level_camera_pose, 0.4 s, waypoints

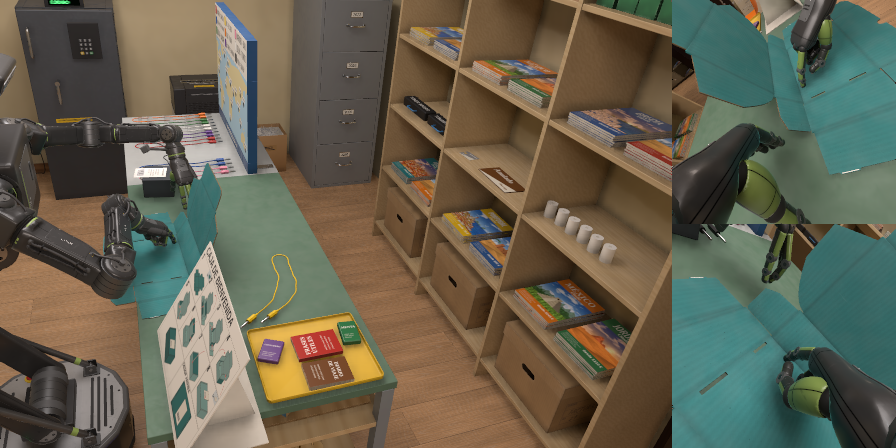R -499 1041 1476, 1 100 1, 79 -2 61, 0, tips 33 78 95, 28 112 121, 6 40 64, -10 37 59, -22 37 54. L -480 986 1727, -10 99 10, -61 -14 78, 96, tips 15 12 123, 21 -101 126, 4 -106 125, -12 -107 122, -28 -103 103. Base. Camera 1899, 4 52 85, 100 -7 0
R375760619501600501579498561000t500500500i500500500m500500500r500500500l500500500 L380747682490599510439486578096t500500500i500500500m500500500r500500500l500500500 B500500500

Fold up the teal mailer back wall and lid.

R375761619500600500579500561000i501507497 L380747682490599511439486578096i500496499m500499500l500499499
